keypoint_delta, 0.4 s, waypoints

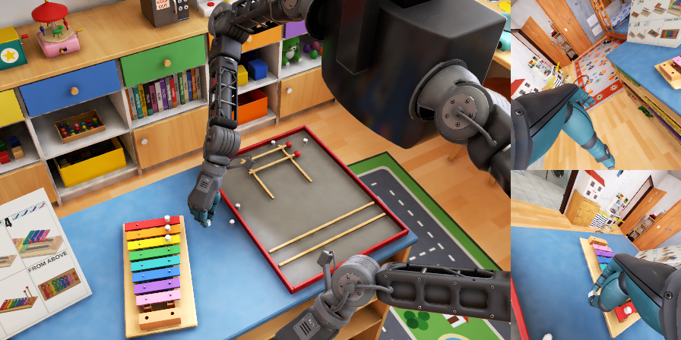R -119 1092 901, -3 100 -2, -49 -3 -87, 1, tips 14 35 124, 16 58 126, 7 44 65, -10 41 57. L 74 932 444, 0 100 0, 86 0 50, 96, tips 15 12 123, 21 -106 124, 4 -106 125, -13 -107 122. Camera 1171, 1 71 71, 100 -1 0

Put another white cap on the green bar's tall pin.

R422491444496500494500500502t501513496i502486495m500500498r500501499 L501500500499500500499500500
